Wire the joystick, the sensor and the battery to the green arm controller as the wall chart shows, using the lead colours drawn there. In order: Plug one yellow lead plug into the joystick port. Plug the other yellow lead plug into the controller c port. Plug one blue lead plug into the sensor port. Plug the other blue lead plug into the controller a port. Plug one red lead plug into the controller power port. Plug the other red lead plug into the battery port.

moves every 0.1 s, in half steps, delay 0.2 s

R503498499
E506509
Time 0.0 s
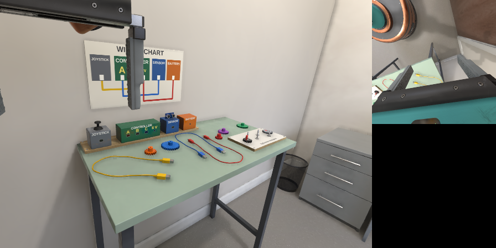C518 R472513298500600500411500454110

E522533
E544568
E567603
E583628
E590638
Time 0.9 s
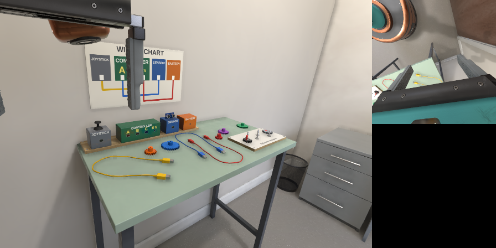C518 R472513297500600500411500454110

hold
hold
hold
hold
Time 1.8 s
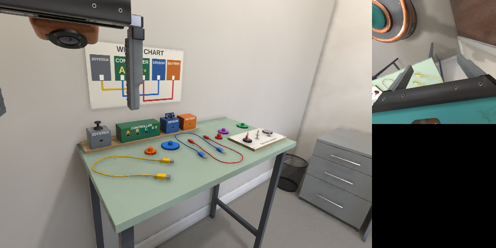C518 R472514298500600500411500455091

R522560623512568503500
R524566634516580504489
R524568637518588501500
R523568637518594499490
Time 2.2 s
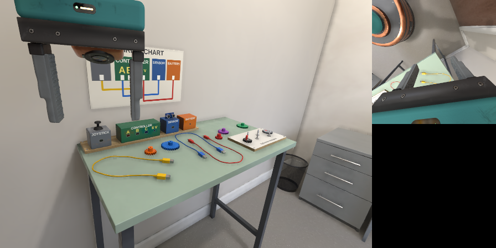C518 R474521312499600504402500479070

R522568637520598497500
R523568637520602494490
R522568636519602492500
R521568634518604490489
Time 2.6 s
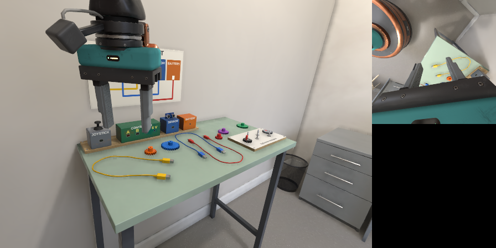C518 R477531333504599512404501527049

R521566635516602487500
R522568635516602484490
R522568636514600485500
R523570639512598484500
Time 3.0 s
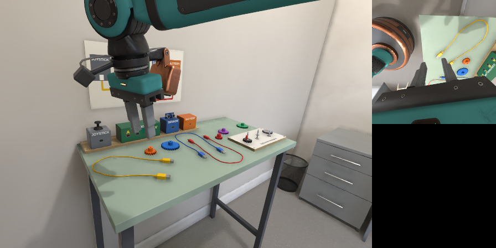C518 R480542353516598515430501571028

R523576637508594484500
R524584634506586483500
R520592619503574484500
R519594600503558488500
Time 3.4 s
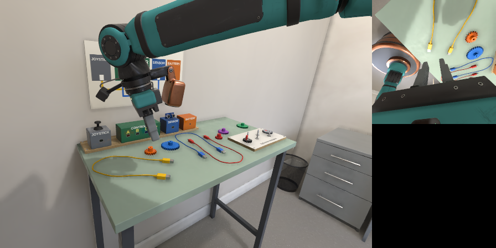C518 R483552373530595508473501596027

R513584574501538492500
R510566548
R506540528
R504520512
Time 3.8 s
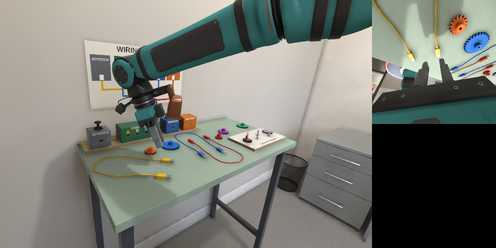C518 R485566388537593498503501600027

hold
hold
hold
R502498500
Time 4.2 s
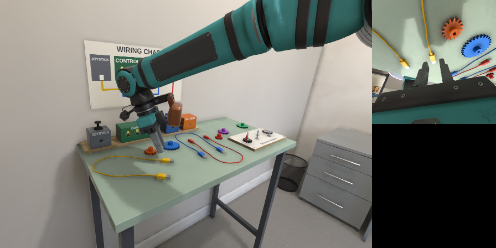C518 R485570390537593498505500600027

hold
R504496500
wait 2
R512510493
R518526491500502500500
R521540489
R518544491
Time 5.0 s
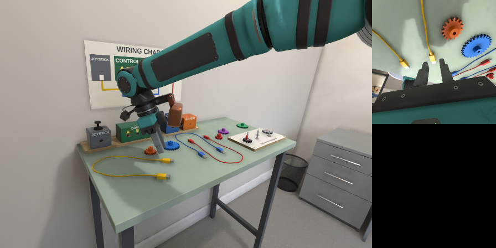C518 R486571390537593498505500600027

R514538493
R510528497500500500496
R506516498
R504508500
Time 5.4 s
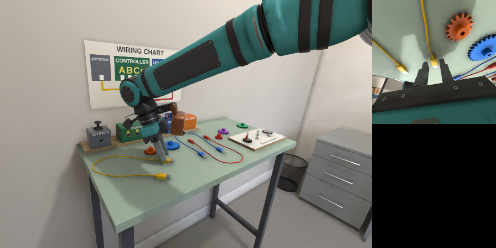C518 R488578389538593497506500600023

hold
R502500500
R502498500502500502477
hold
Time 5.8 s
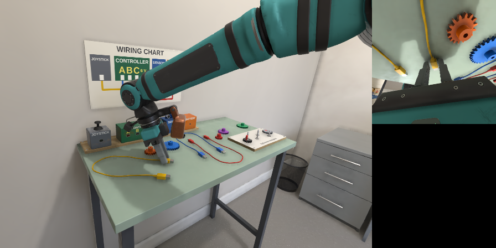C518 R489579389538593497506501600023

hold
R502498500500500500500
hold
hold
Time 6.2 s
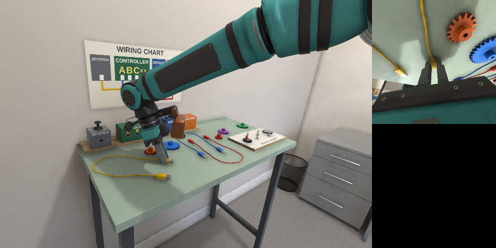C518 R489579389537593498506500600014

hold
R502480498
R502462498500496500500
R496434498500474500500
R488414499500448500500
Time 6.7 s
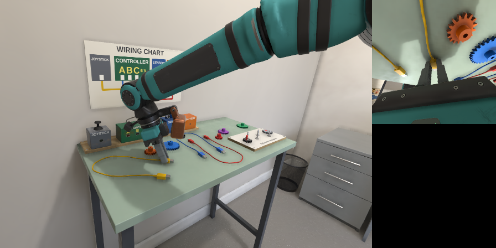C518 R488578389537593498506500600014

R468412499500420500500
R448422498500402500500
R432446496502392500500
R420466497502386501500
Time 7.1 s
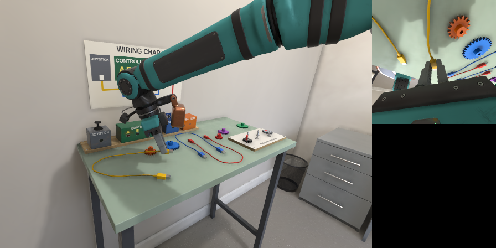C518 R486567389537593507480500598014

R418482497502384501500
R418490496502382501500
R418494498502382501500
R417496496500382503500
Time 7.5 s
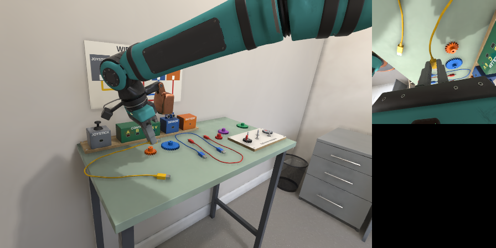C518 R474562389527593526430501571014

R415498497499382503500
R415500496501382502500
R412506497501382502500
R411514498500384502500
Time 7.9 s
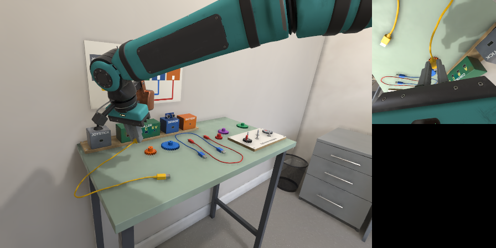C518 R462562388508593536402501519014

R414526498500394502500
R421534499499408504500
R437536497501432504500
R454534498500456504500
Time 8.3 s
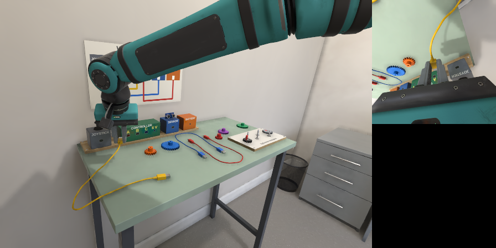C518 R449564388487593534408501461014

R473524498
hold
R496504499500496500500
hold
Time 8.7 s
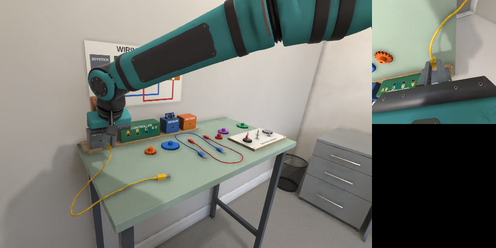C518 R441570388478593530420500440014

hold
hold
R492498514
R483498529
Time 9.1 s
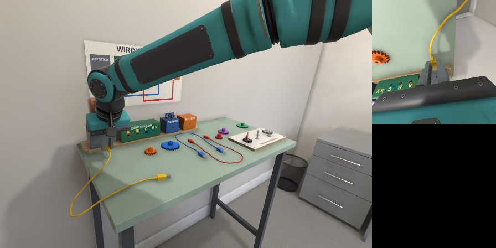C518 R441570388478593530420500439014

R473500542
R470500545
R476498537
R483496529
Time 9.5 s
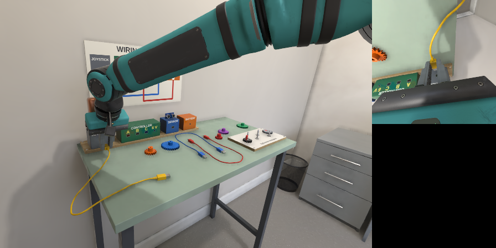C518 R438571392478593529420500439014

R487498520
R491496516
R490496513
R492498514
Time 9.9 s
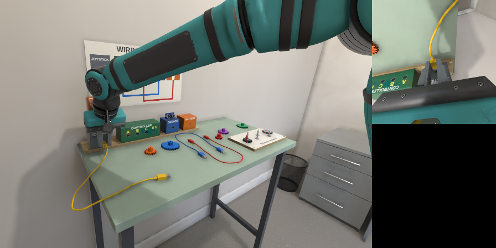C518 R435571396478593530420500439014

R492498514
R491498516
R491496516
R488496516
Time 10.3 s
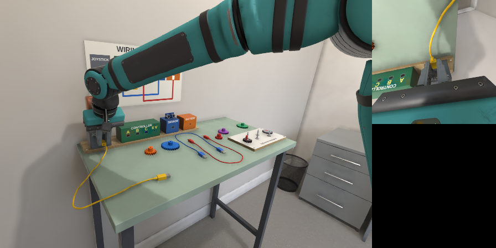C518 R433571398478593529420500439014

R492496514
hold
hold
hold
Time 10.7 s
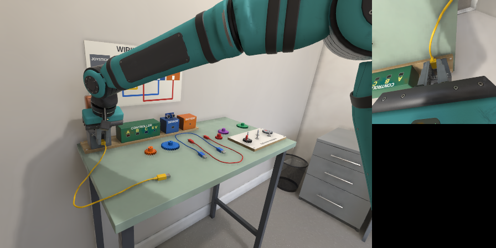C518 R432571400478593529420500440014

R503496500
R505496496
hold
R505496496
R505496496
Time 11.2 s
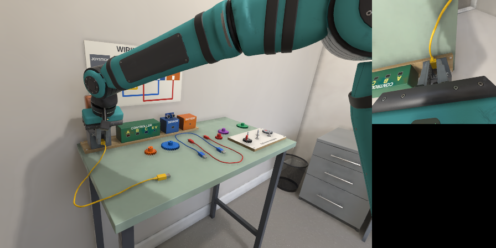C518 R432571400477593530421500439014

R505496496500500500500
hold
hold
R504496498500500500513
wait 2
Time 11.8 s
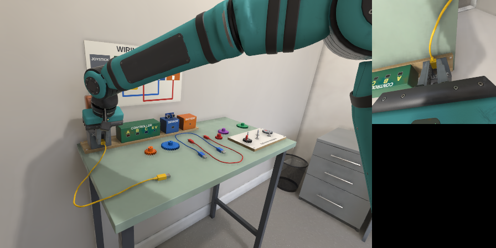C518 R432571400477593530421500439014

hold
hold
hold
hold
R510480490
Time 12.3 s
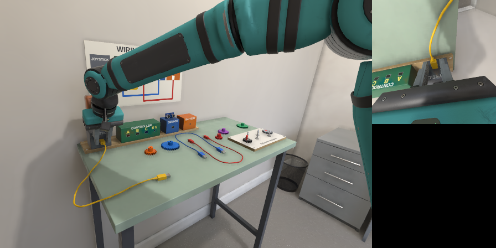C518 R432571400477593530421500439027

R521464479500504500500
R548446457500524500500
R575440439500550500500
R598452428500578500500
R609466425500600500500
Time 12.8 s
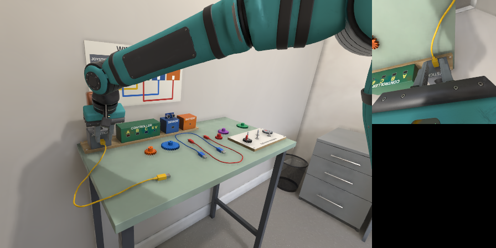C518 R437565395480593532416500446027

R615482428500614500500
R614492430500622500500
R613496433500624500500
R613498430500626498500
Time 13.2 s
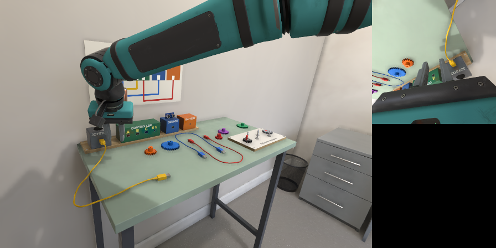C518 R453561384498593537400499496027

R617500432500626498500
R617506429499624496500
R613518431499614498500
R604530436499600498500
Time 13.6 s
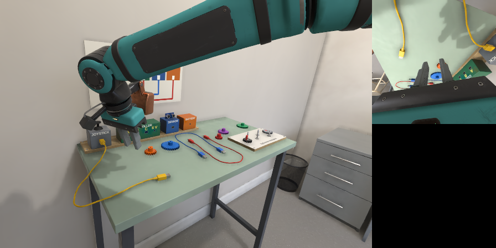C518 R470562374520593531417499556027

R584538449499574499500
R560540462497548497500
R536528478
hold
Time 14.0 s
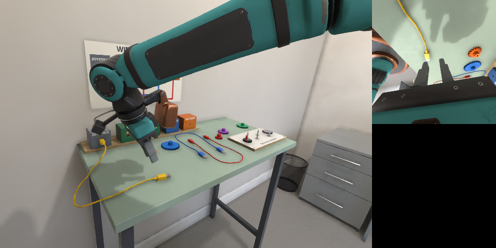C518 R483566366531593520449499586027

R510506494
hold
hold
R503498499
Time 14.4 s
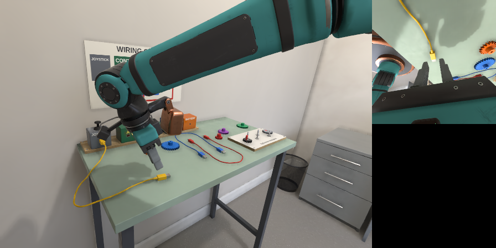C518 R485569365533593517454500589027

R503500499500502500500
R508514502500506500500
R512532502500510500500
R516546504500510500500
R516550504502508501500
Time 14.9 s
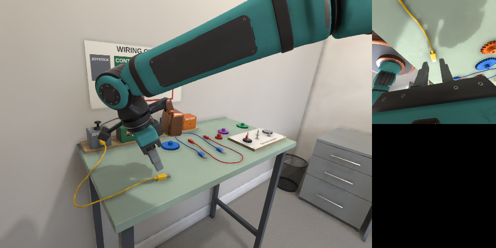C518 R486571365534593516455500590027

R513542502
R509532500502502501496
R504520500
R503510499500500500500
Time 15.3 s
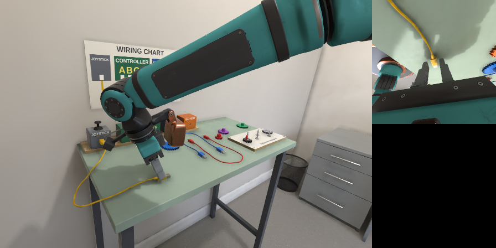C518 R487578365534593516459500591023

R503504499
hold
R503498499500500500477
hold
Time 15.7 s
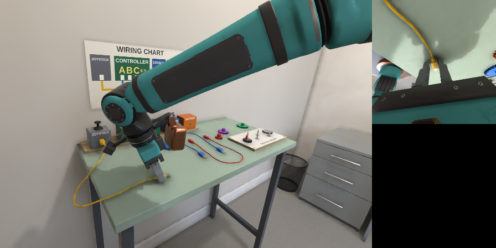C518 R488579365534593516459500591023

hold
hold
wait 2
R502478501
R501456503500496500500
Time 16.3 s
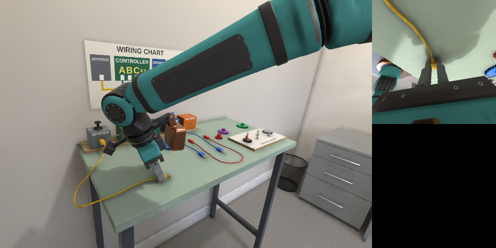C518 R488579365534593516459500591014

R500422513500472500500
R496402529500442500500
R490406557500412500500
R482426582500394500500
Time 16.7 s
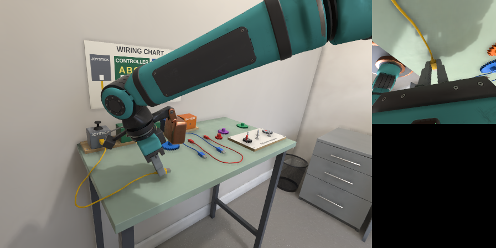C518 R487571367532593519450500586014

R476454602502384501500
R475476610501378501500
R475488613501376502500
R476496612503376501500
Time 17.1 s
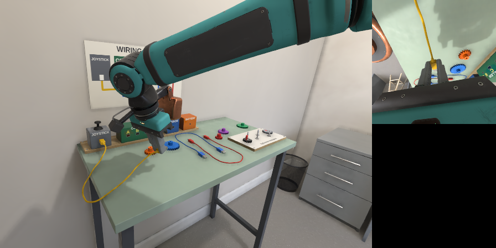C518 R484562380518593532412501547014

R475500614503378503500
R476506611505384503500
R477518610502390504500
R478532606504400503500
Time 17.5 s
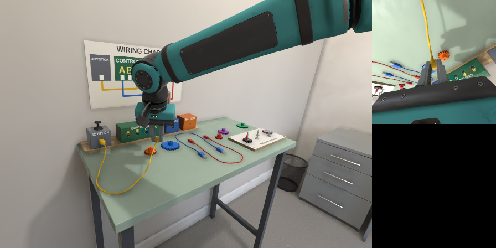C518 R480563396495593536401501486014

R482540591501422502500
R487542569501448503500
R494530543501472503500
R497518522502486501500
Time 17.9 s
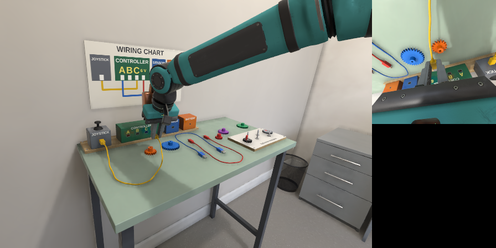C518 R477568410480593531417500444014

hold
hold
hold
hold
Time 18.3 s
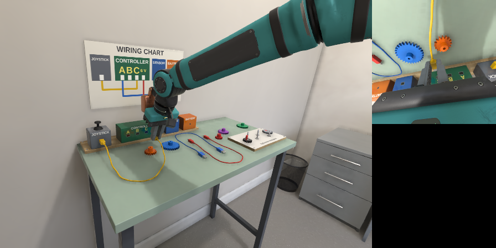C518 R476570413477593530421500439014

R491500515
R480500530
R470502545
R468502548
R474500541502500501500
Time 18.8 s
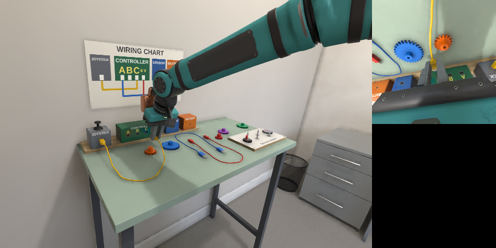C518 R474571416477593530421500439014

R480498530
R487496520
R489496514
R492496514
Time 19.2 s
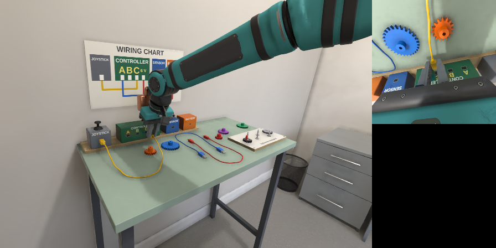C518 R470571422477593530421500439014

R492498514
R492498514
R491498515
R489498517
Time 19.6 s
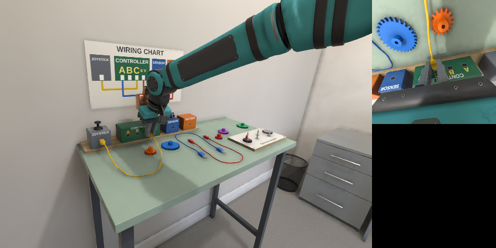C518 R469571424477593530421500439014

R488498519
hold
hold
hold
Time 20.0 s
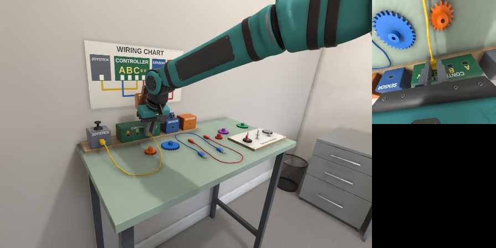C518 R467571425478593529421500439014

hold
R500498500
R502498497
R504498495
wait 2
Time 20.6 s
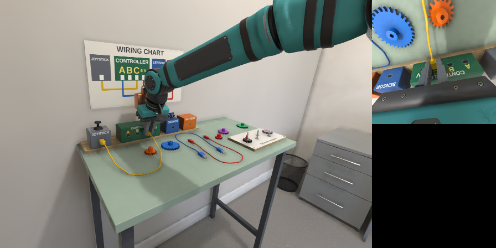C518 R467571426477593530421500439014

hold
R504498498499500502513
R503498500
hold
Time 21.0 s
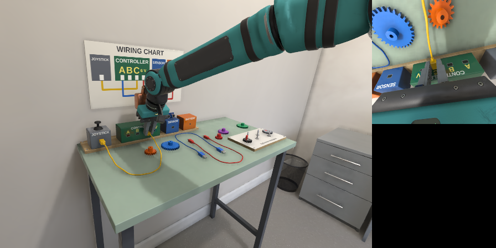C518 R467571426477592531421500439017

hold
hold
hold
hold
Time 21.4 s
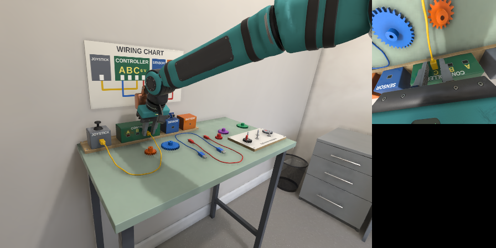C518 R467571426476592530421500439027

hold
R510480490
R521464483500496500506
R546446472500476500500
R572440469500450500500
R590450475500426500500
R598464481500410500500
